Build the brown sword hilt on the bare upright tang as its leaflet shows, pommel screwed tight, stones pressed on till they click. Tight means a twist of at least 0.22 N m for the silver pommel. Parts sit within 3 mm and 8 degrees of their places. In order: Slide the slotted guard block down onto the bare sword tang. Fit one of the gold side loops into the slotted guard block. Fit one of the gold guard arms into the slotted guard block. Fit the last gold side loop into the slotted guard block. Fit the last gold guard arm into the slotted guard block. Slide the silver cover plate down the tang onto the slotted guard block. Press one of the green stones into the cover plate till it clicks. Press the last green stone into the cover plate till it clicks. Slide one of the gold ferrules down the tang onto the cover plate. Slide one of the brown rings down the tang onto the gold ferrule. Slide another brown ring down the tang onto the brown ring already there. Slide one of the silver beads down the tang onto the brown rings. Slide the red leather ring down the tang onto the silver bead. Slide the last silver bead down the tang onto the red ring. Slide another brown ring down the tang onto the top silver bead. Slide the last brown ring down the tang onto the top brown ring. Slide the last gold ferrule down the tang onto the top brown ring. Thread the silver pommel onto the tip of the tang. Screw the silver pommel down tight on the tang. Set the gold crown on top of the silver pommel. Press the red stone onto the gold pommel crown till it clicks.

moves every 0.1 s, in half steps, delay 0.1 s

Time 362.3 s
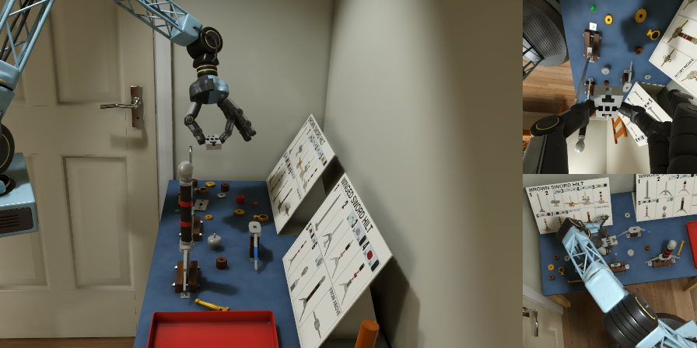C522 R468619627514585450598496520035t500465676i530603673m500524678r470606671e369503614

R442492465498516502500r500495503e478478467
R456502475498510502500i500497501r500498501e487486479
R475504485i500497501r500498501e499492484
R490502493498504500500t500507498i500497501m500489496e506496492
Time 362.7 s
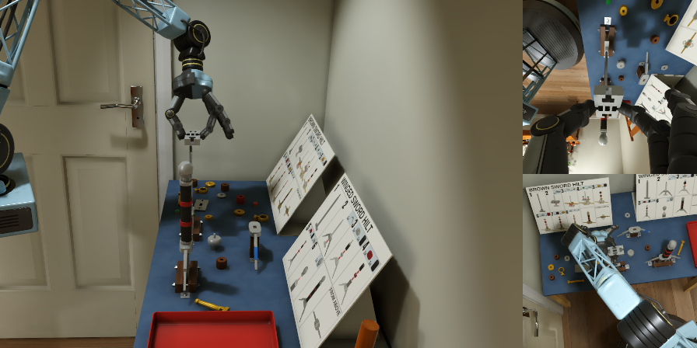C522 R457615621508585449599496510035t500465676i530600674m500524678r470600674e364497605

Rt500504499i500497501m500493498
Ri500501499m500495498r500501499
R500500500500500502500t500504499i500505498r500502498
Ri500507497r500504497
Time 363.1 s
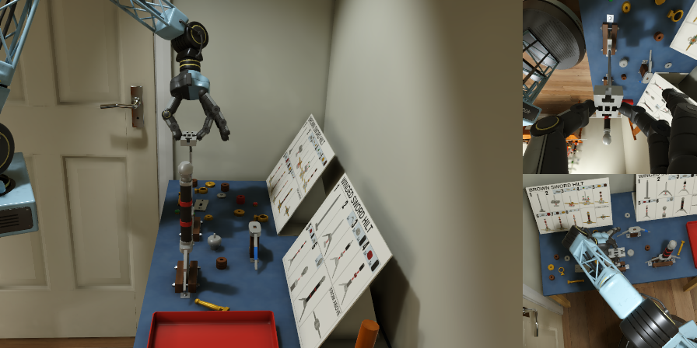C522 R455615619507585448600496508036t500465676i530596676m500524678r470599675e364497604

Ri500506497r500504497
R502502500
R504508498500498500500i500503498m500494499r500503499
R506512498502496500500
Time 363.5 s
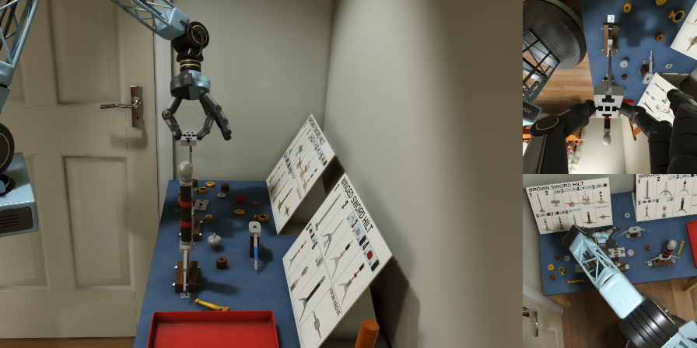C522 R455616619507585448600497508037t500465676i530603672m500525678r470602672e365497604

R504512498
R502512500
R500510500
R500510500
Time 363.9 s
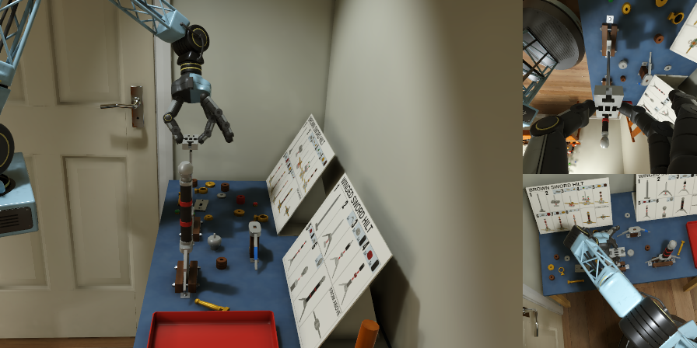C522 R456618619508585448599497509037t500465676i530604671m500525678r470605672e366497605

R500510500
R500514500
R500520500
R500528500
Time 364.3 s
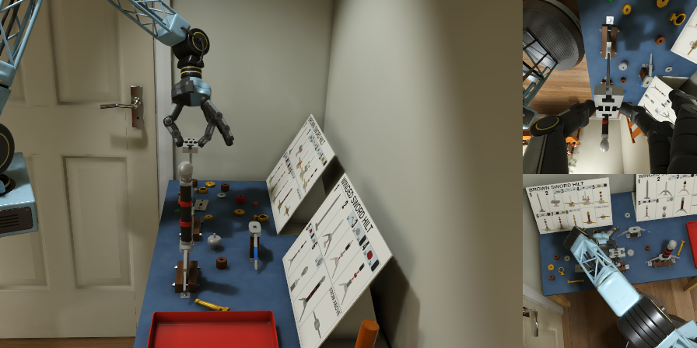C522 R456621619508585448600497509037t500465676i530604671m500525678r470605672e366498606

R500538500
R500544500
R500548500
R498548498m500492498r500499500
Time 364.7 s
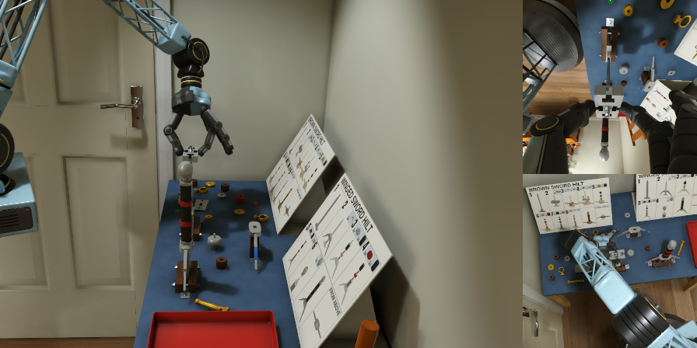C522 R456627619507585448599497510037t500465676i530604671m500525678r470605672e368501610

R500548498i500499501m500493498
R500546500t500505499i500498501m500492497r500498501
R500546500t500506499i500495503m500490497r500496502
R500546500t500507499i500494503m500489497r500494503
